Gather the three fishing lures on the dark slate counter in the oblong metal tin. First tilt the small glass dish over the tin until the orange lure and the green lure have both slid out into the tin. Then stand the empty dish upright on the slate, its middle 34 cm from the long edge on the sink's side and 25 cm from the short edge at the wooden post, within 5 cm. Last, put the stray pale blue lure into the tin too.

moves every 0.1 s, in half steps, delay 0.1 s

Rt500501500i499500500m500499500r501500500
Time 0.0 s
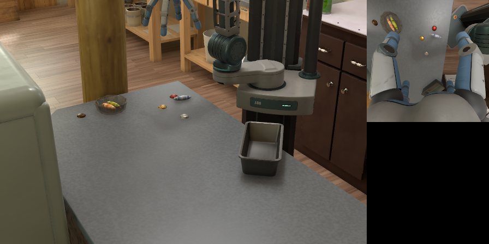C527 R488631685500600500597500474160t500407658i593500658m500593658r407500658e536601725

R496508500t500505500i495500500m500495500r505500500
R490518499500502500500
R476538497500504500500t500505500i496500500m500496500r504500500
R460556497500508500500t500504500i496500500m500496500r504500500
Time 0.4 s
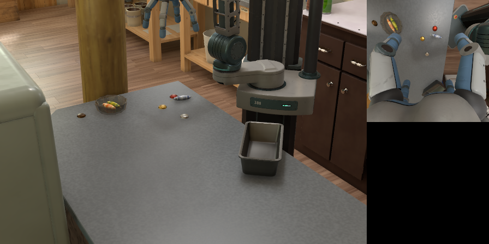C527 R486633685500600500596500473158t500411658i589500658m500589658r411500658e536601725

R444572495500512500500t500504501i493500502m500493502r507500502
R434578494500514500500t500514503i478500504m500478504r522500504
R428578493500516502500t500505501i493500502m500493502r507500502
R424574493500516502500t500512501i482500502m500482502r518500502
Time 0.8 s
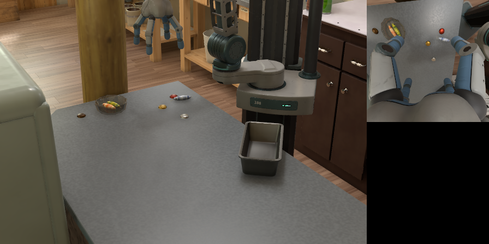C527 R474649684501600500594499465137t500421660i577500660m500577660r423500660e532602724

R420570493500518502500t500492498i511500497m500511497r489500497
R414568492498518502500t500492498
R412566492498518502500
R412562492500516502500
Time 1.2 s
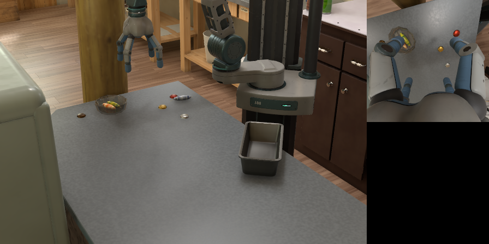C527 R457664682501600500588499453146t500417658i581500659m500581659r419500659e520605719

R412562492500516502500
R415562490500516502500i501500499m500501499r499500499
R424560493500514502500
R438556493500510502500
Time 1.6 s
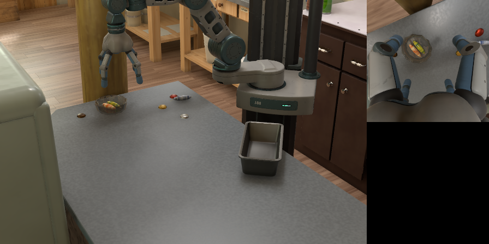C527 R439677681501600500582499443151t500415658i585500658m500585658r415500658e505613713

R457544493500506502500
R472530497
R486516498500502502500
hold
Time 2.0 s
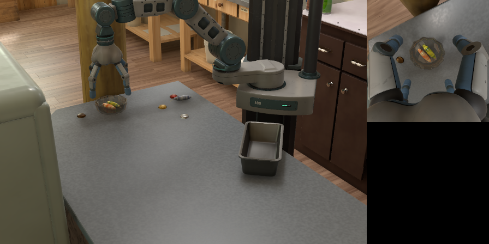C527 R431686680501600501580500440151t500415658i585500657m500585657r415500657e496620709

hold
hold
hold
R500512500t500504500i495500500m500495500r505500500
R502526500
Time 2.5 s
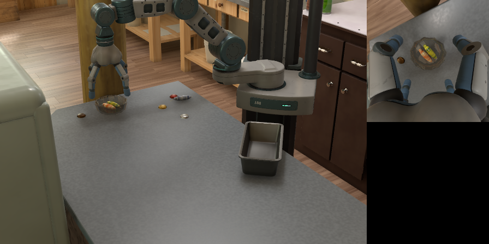C527 R431686680500600500580500440151t500415658i585500657m500585657r415500657e496620709

R502544502t500504500i495500500m500495500r505500500
R502556500t500504500i495500500m500495500r505500500
R502558500t500504500i495500500m500495500r505500500
R500548498t500504500i495500500m500495500r505500500
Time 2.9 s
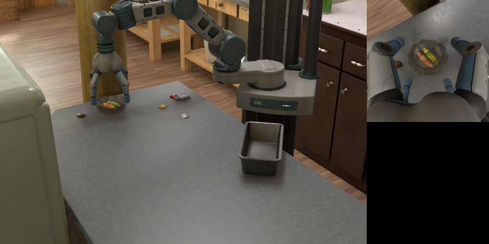C527 R431696680501600501580500440139t500421658i578500657m500579657r422500657e496621709

R500532500t500504500i495500500m500495500r505500500
R500520500t500504500i495500500m500495500r505500500
R500510500t500504500i495500500m500495500r505500500
Rt500504500i495500500m500495500r505500500
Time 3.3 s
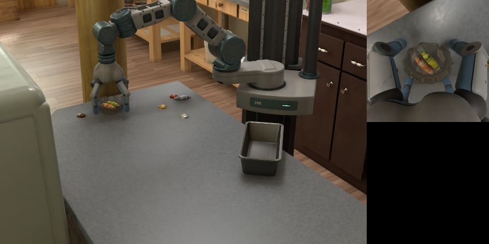C527 R431702680500600500580500440130t500425658i574500657m500574657r426500657e495622709

Rt500504500i495500500m500495500r505500500
Rt500504500i495500500m500495500r505500500
Rt500504500i495500500m500495500r505500500
Rt500504500i495500500m500495500r505500500
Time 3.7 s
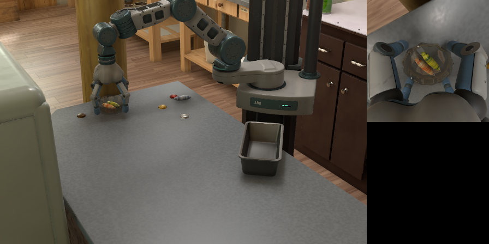C527 R431702680500600500580500440120t500430658i568500657m500568657r432500657e495622709

Rt500504500i495500500m500495500r505500500
Rt500504500i495500500m500495500r505500500
Rt500505500i495500500m500495500r505500500
Rt500505500i495500500m500495500r505500500
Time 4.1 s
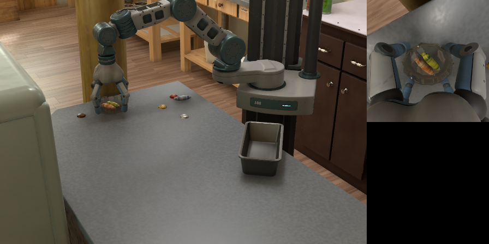C527 R431702680500600500580500440109t500435658i562500657m500562657r438500657e495622709

Rt500505500i499500500m500499500r505500500
Rt500499500r505500500
Rt500503500i494500500m500494500r505500500
Rt500510499i484500499m500483499r514500499
Rt500517499i474500497m500474497r523500497
Rt500517498i473500496m500473496r525500496
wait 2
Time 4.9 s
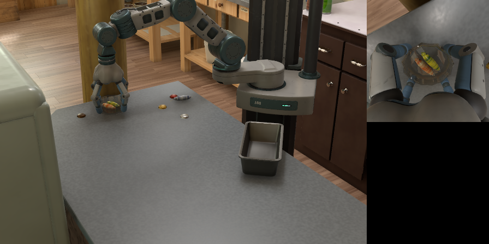C527 R431703680500600500580500440102t500439657i560500657m500560657r443500657e495622709

R502484500
R504466498
R513442490
R527422479500498502500
R545418463500492502500
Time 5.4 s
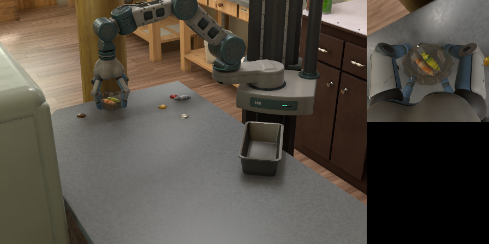C527 R433694679500600500580500440102t500439657i560500657m500560657r443500657e499618709

R560426451500486504500
R570442440500482504500
R576452435497480506500
R580464435497478508500e561470497
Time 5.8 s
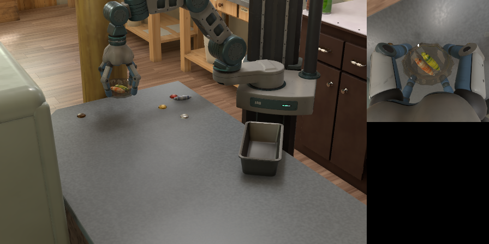C527 R443681670497600500585502447102t500439657i560500657m500560657r443500657e507613707

R584470434497478512500e560474501
R584476434497476512500e560476501
R585480432494474513500
R585486432492472513500
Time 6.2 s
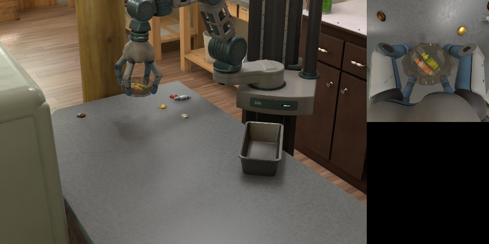C527 R463675654489599495593509464102t500439657i560500657m500560657r443500657e523606707

R585488432490472515500
R585490432490472517500
R587492432488470517500
R587492432486470516500
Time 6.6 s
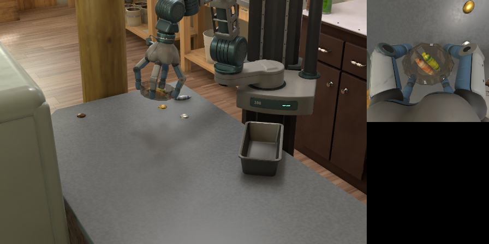C527 R478673641480597487596517480102t500439657i560500657m500560657r443500657e532603708

R582494435484472516500
R582496435484472516500
R582498435482472516500
R582498437480470516500
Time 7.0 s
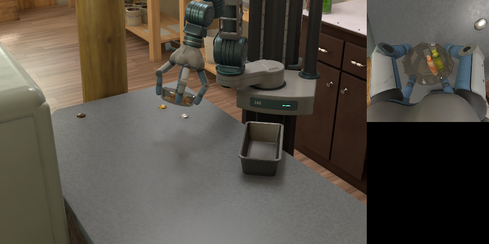C527 R496672626473592471596528498102t500439657i560500657m500560657r443500657e540602711

R580500437480472514500
R580500437478472514500
R580500435476472513500
R582502435477474511500
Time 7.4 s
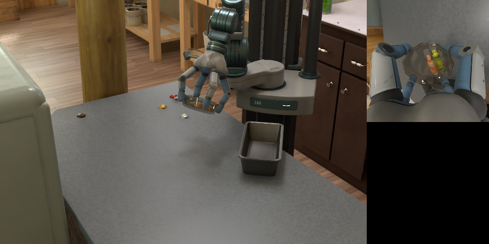C527 R513672612471583452591540513102t500439657i560500657m500560657r443500657e543601711

R584502434477474511500
R584504434477474509500
R582504433477476507500
R580504433477478507500
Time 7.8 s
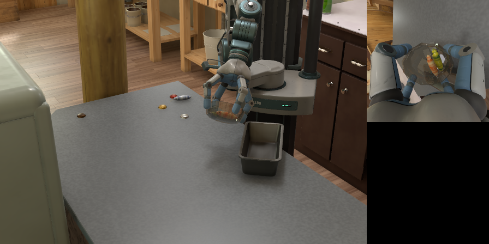C527 R531673597475571434584550522102t500439657i560500657m500560657r443500657e546601707

R580504435479480506500
R571504442481482504500m501474496
R558502453486486502500i474501496m501474496r524501496
R540502467490492501500i474501496m501474496r524501496
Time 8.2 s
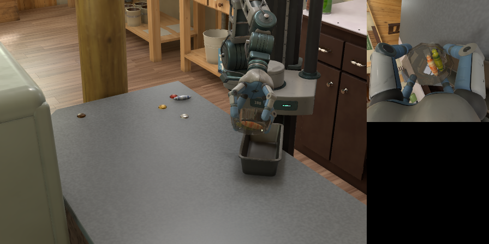C527 R547674583483559421578557526102t500439657i560500657m500560657r443500657e551602698

R525500479494496501500i474501496m501474496r524501496
R511498489496498502500i474501496m501474496r524501496
Ri474501496m502474496r524501496
Ri474501496m502474496r524501496
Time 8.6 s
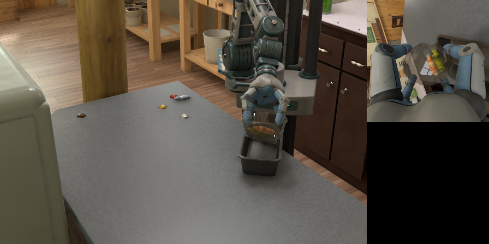C527 R554674578486554417576559526102t500439657i560500657m500560657r443500657e553603693

Ri474501496m502474496r524501496
Ri474501496m502474496r524501496
R500500504494500501500i474501496m502474496r524501496
R501502508486500502500i474501496m502474496r524501496
R501504512475500503500i474501496m502474496r524501496
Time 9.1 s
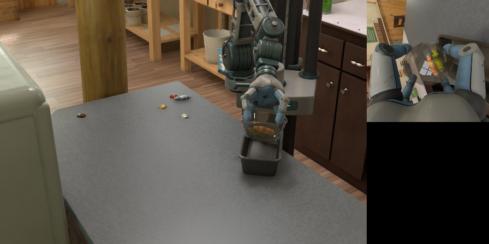C527 R554674578486550415576561524102t500439657i560500657m500560657r443500657e553603693

R500506516467500504500i474501496m502474496r524501496e507508489
R502508518467500506500i474501496m502474496r524501496e515512480
R502504518469500506500i474501496m502474496r524501496
R505498513473500505500i474501496m502474496r524501496
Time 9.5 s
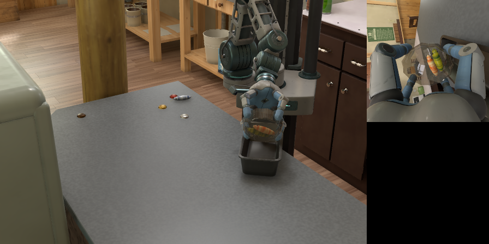C527 R554675582484529406573568509102t500439657i560500657m500560657r443500657e556605689

R505496509477500503500i474501496m502474496r524501496e528520469
R501494508479500504500t500515499i474501496m502474496r524501496e525530473
R501492510479500504500i474501496m502474496r524501496e525534477
R503492510479500504500i474501496m502474496r524501496
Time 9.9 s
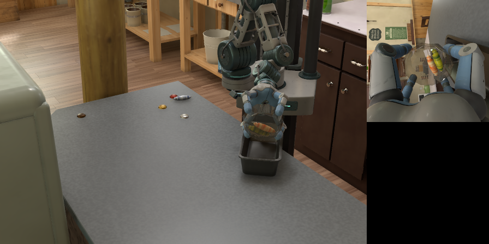C527 R555674583484514402572570498102t500439657i560500657m500560657r443500657e562610683

R503492508479500504500i474501496m502474496r524501496
R501490508479500504500i474501496m502474496r524501496
R501490508479502504500i474501496m502474496r524501496e517548496
R501490510481502504500i474501496m502474496r524501496e511552505
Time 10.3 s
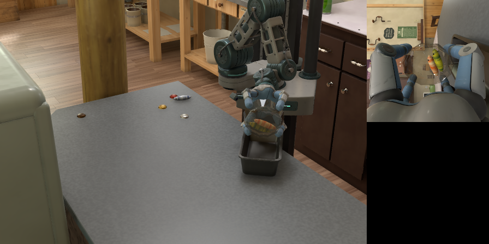C527 R555672585484501401570570490102t500439657i560500657m500560657r443500657e567616680

R499492510481500504500i474501496m502474496r524501496e505548505
R501494508486500502500i474501496m502474496r524501496
R502498504490500503500i474501496m502474496r524501496
Ri474501496m502474496r524501496
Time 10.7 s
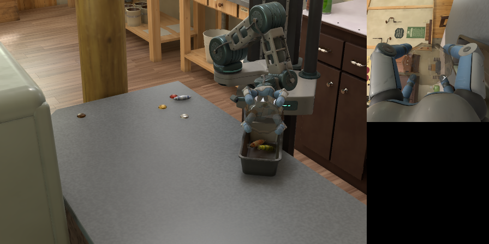C527 R555670587484489402569570481102t500439657i560500657m500560657r443500657e568626680

Ri474501496m502474496r524501496
Ri474501496m502474496r524501496
Ri474501496m502474496r524501496
R498498502i474501496m503474496r524501496
R487498509504502498500i474501496m503474496r524501496e488488517
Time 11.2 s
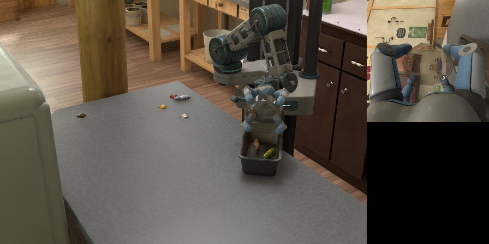C527 R555670587484488402568570480102t500439657i560500657m500560657r443500657e569628680

R472496517508506497500i474501496m503474496r524501496e476472533
R448492532515512496500i474501496m503474496r524501496e459450556
R430490544521514490500i474501496m503474496r524501496e448434566
R415490552528518485500i474501496m503474496r524501496e434416577
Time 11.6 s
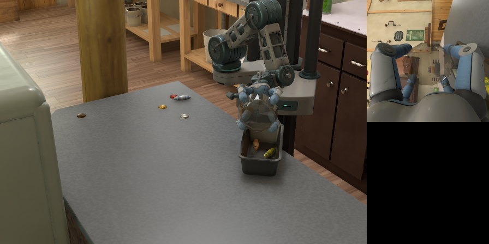C527 R549670590479494402569570481102t500439657i560500657m500560657r443500657e564622687

R409492556534522482500i474501496m503474496r524501496e425414590
R407494557537524476500i474501496m503474496r524501496e419426603
R409496558538524472500i474502496m503474496r524502496e425450610
R409494556536526470500i474502496m503474496r524502496
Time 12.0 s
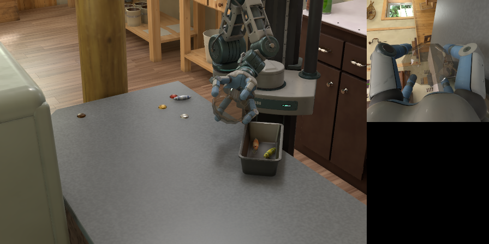C527 R530670602466520408575564486102t500439657i560500657m500560657r443500657e549606705

R411494554536526468500i474502496m503474496r524502496
R415496550536528466500i474502496m503474496r524502496
R415498550534528466500i474502496m503474496r524502496
R416500548533530464500i474502496m503474496r524502496
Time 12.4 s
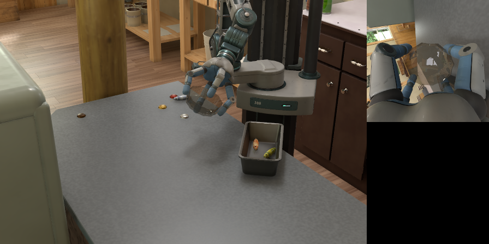C527 R511670614458552426586549486102t500439657i560500657m500560657r443500657e539602723

R415502550531532463500i474502496m503474496r524502496
R416504548530532465500i474502496m503474496r524502496
R414508548530532465500i474502496m503474496r524502496
R412512548528532465500i474502496m503474496r524502496
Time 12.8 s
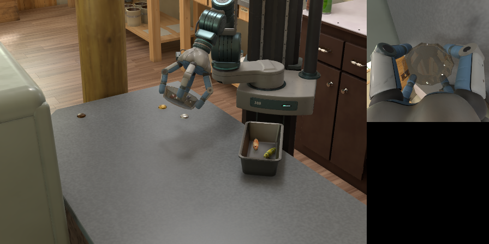C527 R491672626462580453592528473102t500439657i560500657m500560657r443500657e536602721

R411516550526534465500i474502496m503474496r524502496
R409520552526534465500i474502496m503474496r524502496
R409524552526534467500i474502496m503474496r524502496
R409534552524532469500i474502496m503474496r524502496
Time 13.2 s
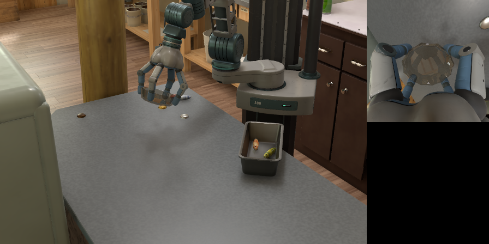C527 R472676637477595479589511455102t500439657i560500657m500560657r443500657e524606709

R411542550522530470500i474502496m503474496r524502496
R418554547519526472500i474502496m503474496r524502496
R427566540515522478500i474502496m503474496r524502496
R446574530509514489500i474502496m503474496r524502496
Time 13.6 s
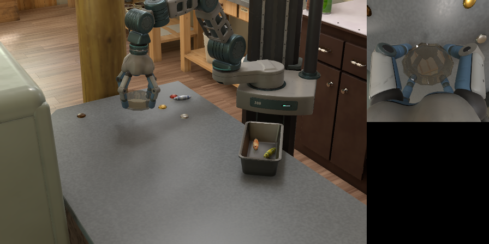C527 R455687648497600497579501438102t500439657i560500657m500560657r443500657e507617699

R465572520i474502496m503474496r524502496e464534498
R485556510i474502496m503474496r524502496e481520504
R493536505i474502496m503474496r524502496
R500520500i474502496m503474496r524502496
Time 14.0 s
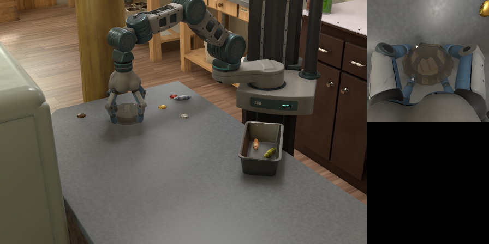C527 R448700652500600500576500435102t500439657i560500657m500560657r443500657e502622698

R502508498i474502496m503474496r524502496
Ri474502496m503474496r524502496
R500500500i474502496m503474496r524502496
Ri474502496m504474496r524502496
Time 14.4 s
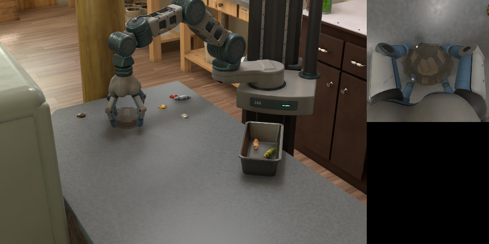C527 R448702652500600500576500435102t500439657i560500657m500560657r443500657e502623698

Ri474502496m504474496r524502496
R502502500500500500500i480502498m503477496r517502498
Rt500508502i489502500m503483500r509502500
R500502500t500497503i518501503m502502504r480501502
R500502500500500500500t500480503i542500495m501522503r455500496
Rt500474500i558500483m500530500r444500487
